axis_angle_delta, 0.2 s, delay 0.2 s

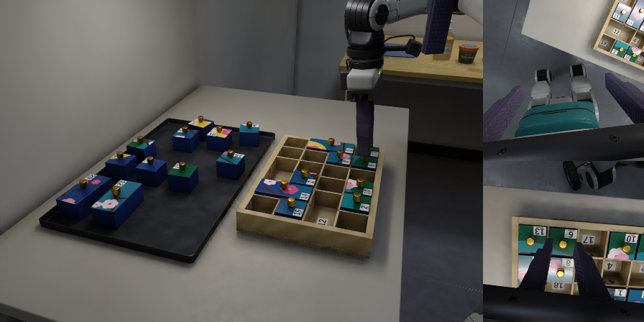R 221 -398 86, -10 7 -99, 55 83 0, 32. L 301 -53 362, 0 0 -100, 0 -100 0, 128. Base. Camera 614 337 484, -16 -86 -48, -98 18 -1

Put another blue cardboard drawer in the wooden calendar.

right position: 6.6 -2.0 2.9; rotation: -0.58 -0.81 0.00 1.8; gripper: 4.4
left position: 0.0 0.0 0.0
base: 0.0 0.0 0.0
